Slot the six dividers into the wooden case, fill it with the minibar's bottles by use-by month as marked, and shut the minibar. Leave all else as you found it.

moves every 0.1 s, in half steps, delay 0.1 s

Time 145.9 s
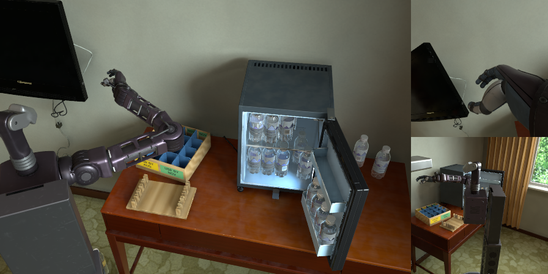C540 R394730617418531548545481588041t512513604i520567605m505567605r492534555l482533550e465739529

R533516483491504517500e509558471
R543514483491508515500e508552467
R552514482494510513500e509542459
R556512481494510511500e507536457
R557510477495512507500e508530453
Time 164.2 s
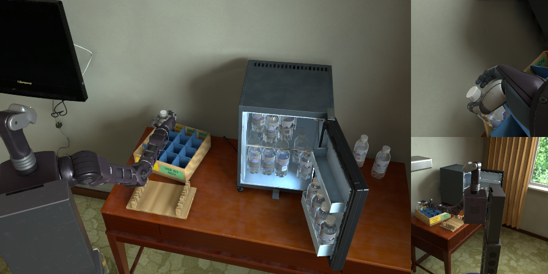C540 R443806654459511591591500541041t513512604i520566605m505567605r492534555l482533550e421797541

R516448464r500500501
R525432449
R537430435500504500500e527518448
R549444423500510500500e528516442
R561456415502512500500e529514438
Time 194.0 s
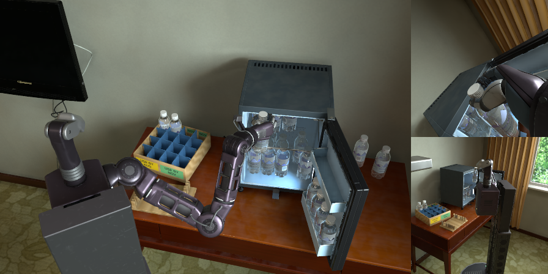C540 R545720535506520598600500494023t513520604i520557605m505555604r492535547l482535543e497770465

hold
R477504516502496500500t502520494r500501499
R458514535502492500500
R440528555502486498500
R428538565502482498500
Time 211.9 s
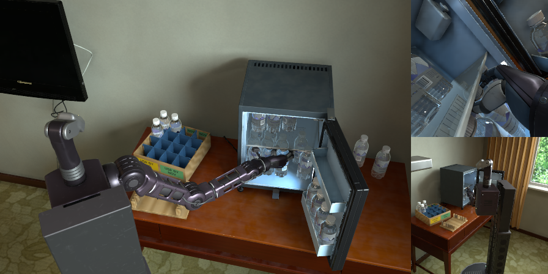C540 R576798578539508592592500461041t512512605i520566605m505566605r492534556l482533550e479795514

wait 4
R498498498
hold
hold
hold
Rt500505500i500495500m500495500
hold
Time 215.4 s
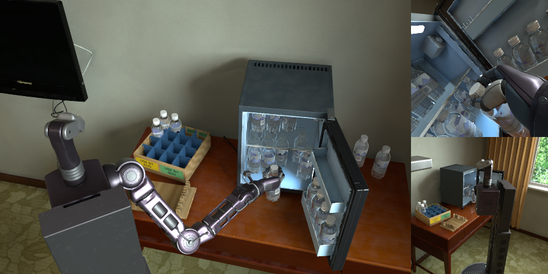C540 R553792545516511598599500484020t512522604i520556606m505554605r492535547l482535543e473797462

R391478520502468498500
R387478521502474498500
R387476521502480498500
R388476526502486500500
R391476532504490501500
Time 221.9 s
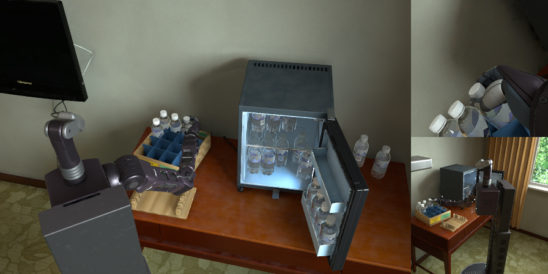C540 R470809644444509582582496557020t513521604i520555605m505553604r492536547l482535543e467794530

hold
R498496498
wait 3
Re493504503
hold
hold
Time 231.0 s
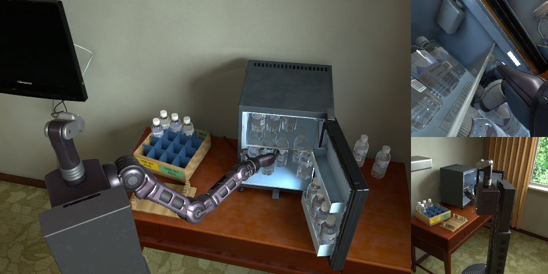C540 R561797581524506597597499476023t513521604i520558605m505556605r492533553l483533548e479799499

R495488467r500500498l500500498
R493490448t502518495r500500498l500500498
R491492436
R492494430r500500498l500500498
R492494430
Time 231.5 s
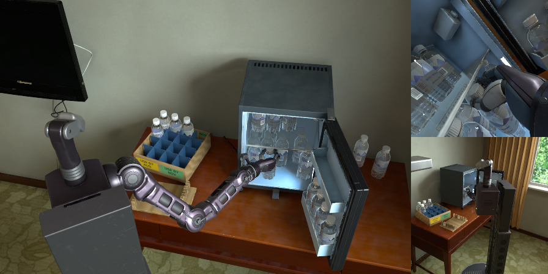C540 R560796569524507597597500476023t511521604i520558605m505555605r492533550l482533545e478800485

R488496429e494494430
R482496426500500500500t504519495r500501499l500501499e488492425
R473494418496500501500e484486414
R456490422494496501500e479480407
R428482457496488501500r499501499l500501499e475484423
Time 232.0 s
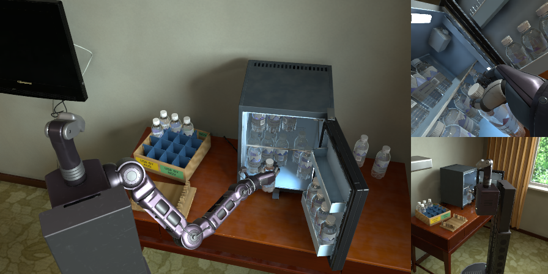C540 R556796550524509597597500476023t512521604i520558605m505555605r492534548l482534543e474797464

R405474496500482500500e471492444
R393472519502480498500e470496459
R393470522502480498500e473496465
R391470522504478501500r500501499e475496469
R393470521504478501500e476494472
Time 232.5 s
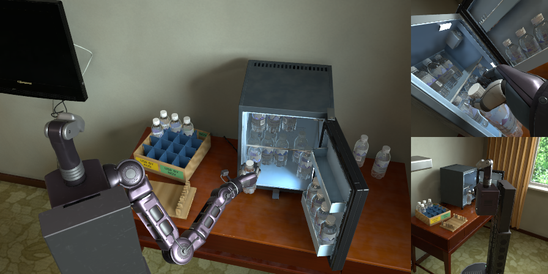C540 R532789549510509599600500490023t512521604i520557605m505556605r491535548l482535543e466796452

R397472519502480498500e480494476
R403474522502480498500
R422482527502482500500
R437488538502484500500
R443492559502484498500
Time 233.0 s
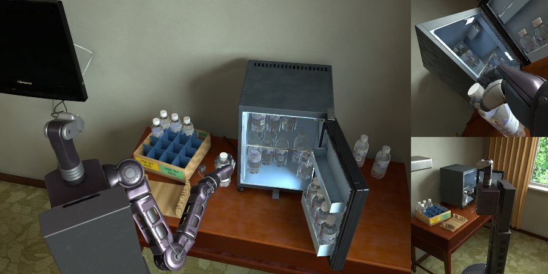C540 R508784554494507600600500506023t512521604i520558605m505555605r491536547l482535543e462797450

R438494579502482498500
R434494588502480498500e528522562
R432494588502478500500
R432494588502478500500
R432494590502478500500
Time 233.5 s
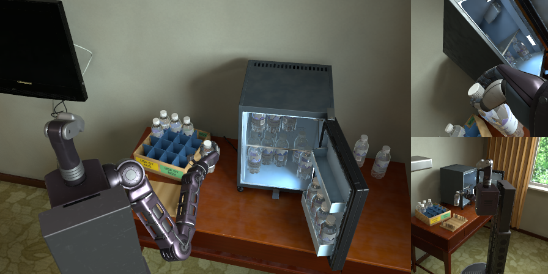C540 R490782577475504597597500525023t512521604i520557605m505555605r491536547l482535543e467803466

R432494590502480498500e519514580
R430494590502480498500e516508584
R430494590502480500500t505519495i498490497e514506586
R432494590502478500500
R434494588502478500500
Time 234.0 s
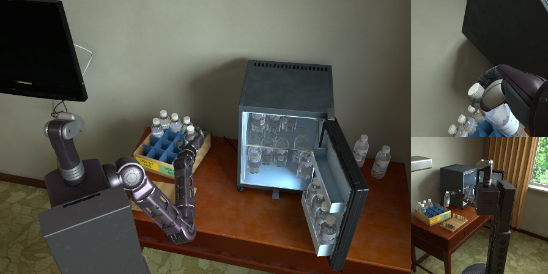C540 R472781600458502591591499542023t513520604i519557605m505555605r491536547l482535543e470805488

R434494588502480498500
R435496586502480498500
R437498583502482500500e498486583
R447502574502488500500t502519494i500491497m501493497e488488573
R457508564500494500500
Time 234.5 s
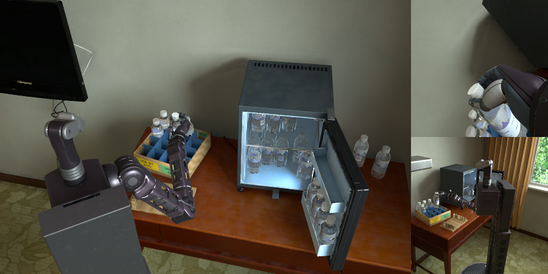C540 R456781622444501583583497556023t514520605i519557605m505554605r491536547l482535543e468804510

R465510553
R470512546
R478510535
R484506526
R490500512
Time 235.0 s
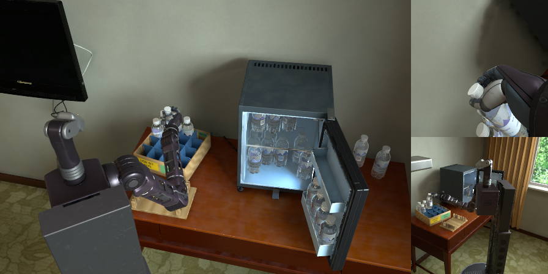C540 R450784633444501583583497556023t512521604i519557605m506555605r491536547l482535543e461804520

hold
hold
hold
hold
hold
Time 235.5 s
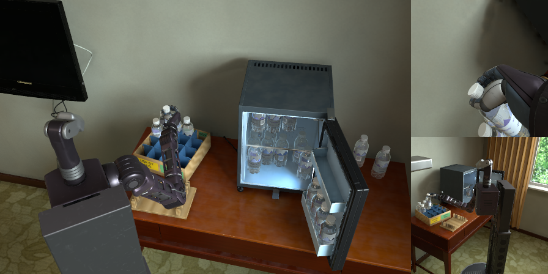C540 R449785634444501583583498556023t512521604i519557605m506555605r491536547l482535543e460804521

R501496496
hold
hold
R499498496
hold
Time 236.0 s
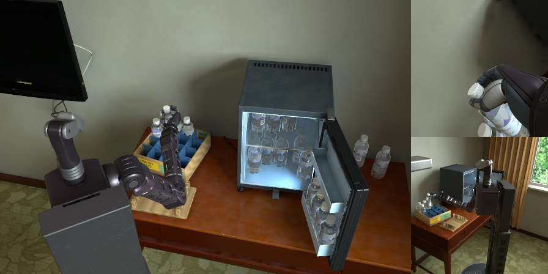C540 R449784634444501583583498556023t512521604i519557605m506555605r491536547l482535543e460804520

hold
R498498500
R496500499
R496502499
R496504499
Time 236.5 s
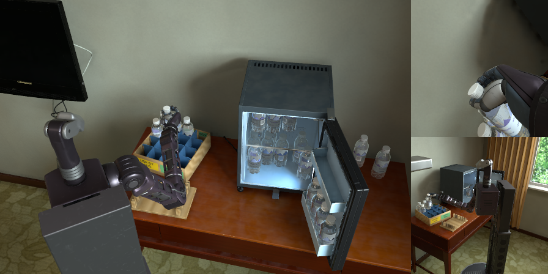C540 R449785634444501583583498556023t512521604i519557605m506555605r491536547l482535543e460804520

R496504499
hold
R498504498
R501506496
R501508494
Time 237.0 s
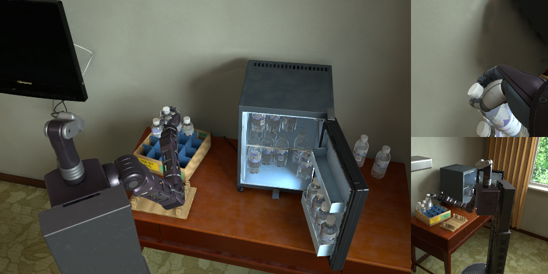C540 R449787634444501583583498556023t512521604i519557605m506555605r491536547l482535543e459804520

R499508492
R499508492
R499508492
R501508494
hold
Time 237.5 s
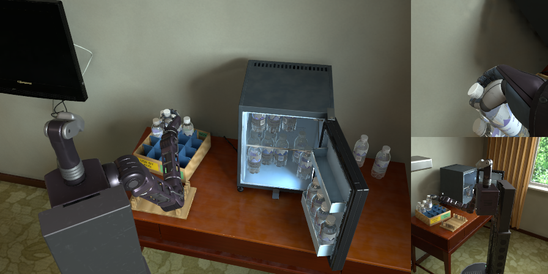C540 R449790633444501583583498556023t512521604i519557605m506555605r491536547l482535543e458806518

R499498496
Rt504519494i499491498
hold
hold
R496512510496500499500
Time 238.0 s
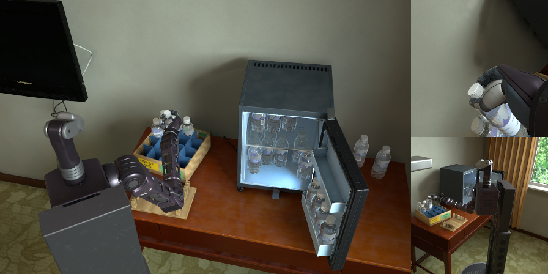C540 R449790633444501583583498556023t513521604i519558605m506555605r491536547l482535543e458806518

R495528517490500498500
R495542515490500498500
R497552508
R496558501
R498554498
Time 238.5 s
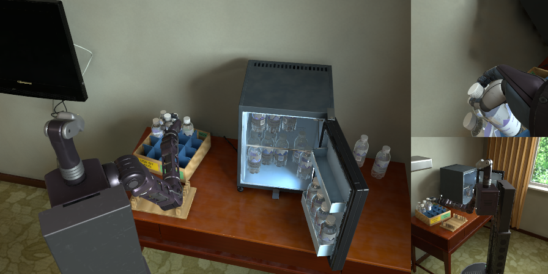C540 R449802636444506582583500557023t513521604i519558605m506555605r491536547l482535543e455806520

R498544498
R498530498498500500500
R498514498
hold
hold
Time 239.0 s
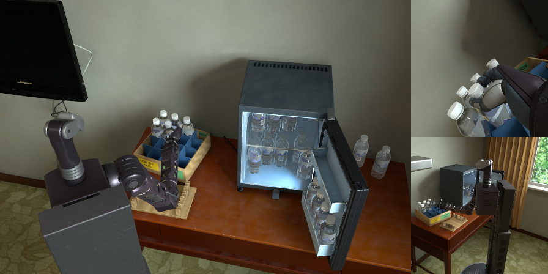C540 R449809636444507582582500557023t513521604i519558605m506555605r491536547l482535543e452807520

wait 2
R498498498t502514496i499493498m499494498
Rt501505499i500498499m500498499
Rt500499500i500501500m500501500
Rt501497500i500503500m501503500
Rt501496500i500505500m500505500
Rt501492500i500509500m500510500r500500503l500500502
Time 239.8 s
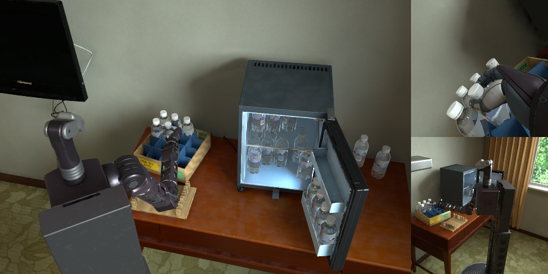C540 R449809636444507582582500557030t513517604i519561605m506559605r491536547l482535543e452807520

Rt500494500i500505500m499511500r500499503l500499503
Rt499497500m499507500r500498506l501498505
R500500498m500501500r500500503l500499503
Rm500498500r500500503l500500503
R501498496r500499502l500500502
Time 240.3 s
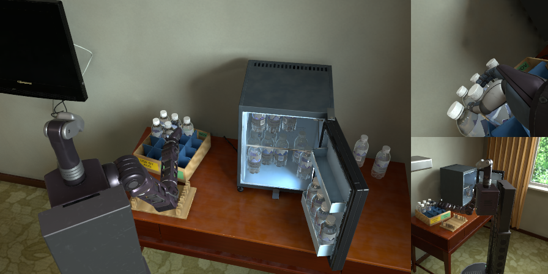C540 R449809636444507582582500557042t512512604i519566605m505567605r492535553l482533548e452807520

R504490490r500499503
R507480485
R512466480l501500501
R515456474
R521442457502500500500e553492464
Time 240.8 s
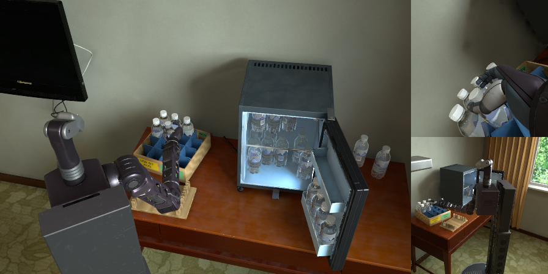C540 R451805633444507582583500556042t512512604i519566605m505567605r492534555l482533550e457807516

R528438440502502500500e560492447
R534456419502506500500
R537478401502508500500
R537492391504510501500
R537498391504510501500
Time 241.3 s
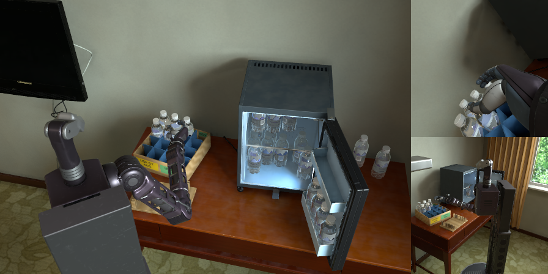C540 R460794613447506585585500553042t512512604i519566605m505567605r492534556l482533550e466807496

R539500391504510501500
R538502393502510500500e498488390
R538502393502510500500
R539500391504510501500
R538500393504510501500
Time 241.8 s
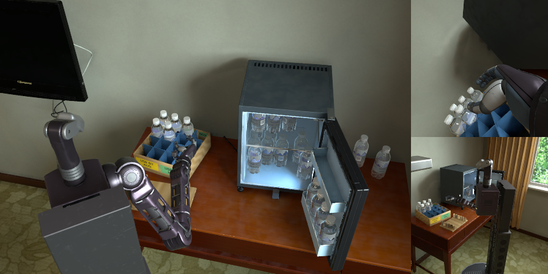C540 R471794583456504590590499544042t512512604i519566605m505567605r492534556l482533550e465805468

R535500398504510501500
R528502419502508500500
R518502442502506500500
R509502469
hold
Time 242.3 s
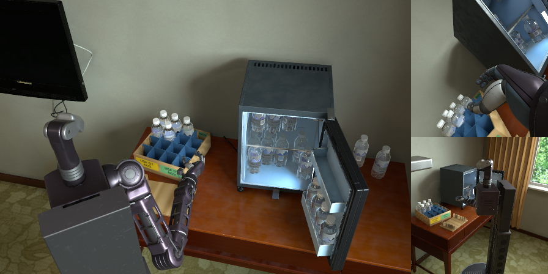C540 R478794564461502592592499539042t512512604i519566605m505567605r492534556l482533550e459799450

hold
R498500502
hold
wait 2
R495502503
hold
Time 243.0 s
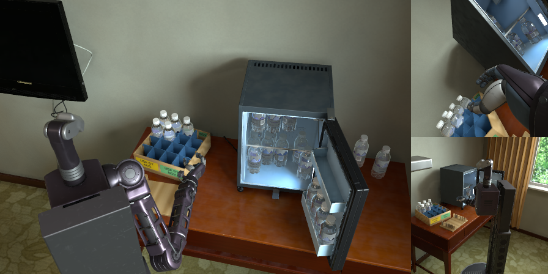C540 R478794564462502592592499538042t512512604i519566605m505567605r492534556l482533550e458799450

R497500504
hold
hold
hold
B497497498
B490487494
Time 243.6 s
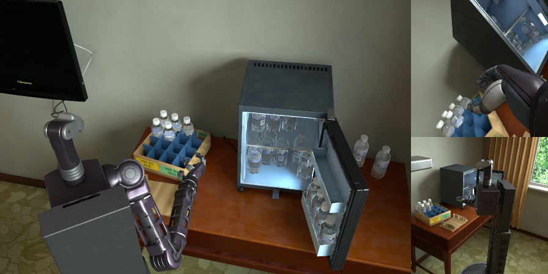C540 R479794564462502592592499538042t512512604i519566605m505567605r492534556l482533550e459799450

B481474488
R509502497500500502500 B474466484
B472463483
B475467485
B483477489
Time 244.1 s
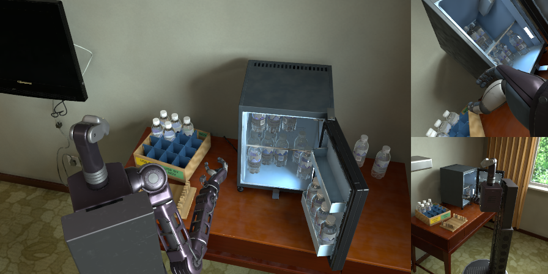C540 R509794554467502594594500533042t512512604i519566605m505567605r492534556l482533550e480799442

B493491495
hold
R489498504
hold
hold
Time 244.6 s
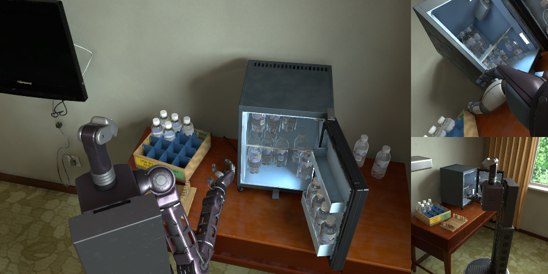C540 R508794553468502595595499532042t512512604i519566605m505567605r492534556l482533550e482799441

hold
hold
hold
hold
hold
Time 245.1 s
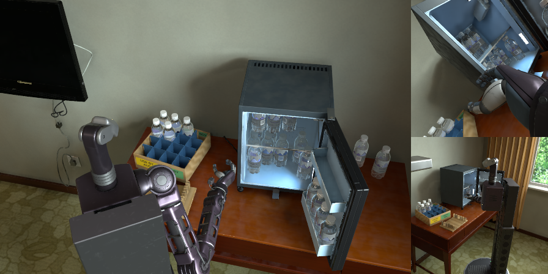C540 R509794553468502595595500532042t512512604i519566605m505567605r492534556l482533550e482799441

R521500495500502500500
R544502489502504500500
R571504486502506500500
R590506483500508500500
R602504483500510500500
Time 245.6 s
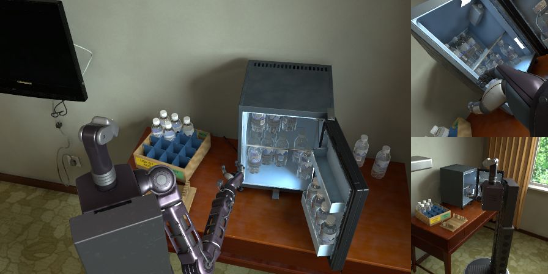C540 R526795550472501596596500528042t512512604i519566605m505567605r492534556l482533550e488796440

R605504481502510500500
R605506481502510500500
R605506481502510500500
R605506481500510500500
R605504481500512500500
